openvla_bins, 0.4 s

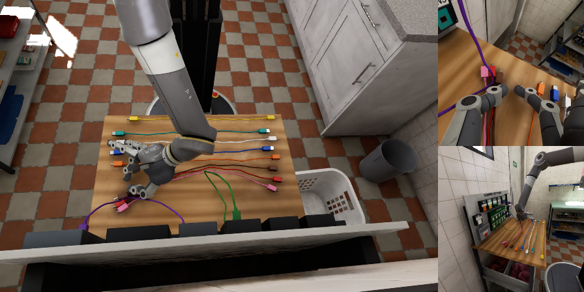R -263 107 748, -76 44 47, -40 -89 19, 11, tips 0 -18 176, 30 125 157, 0 16 178, -30 125 157. Camera 1565, 11 -47 -88

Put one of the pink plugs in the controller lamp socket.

125 148 117 128 128 128 19 128 128 128 128 128 128 128 128 128 128 128 128
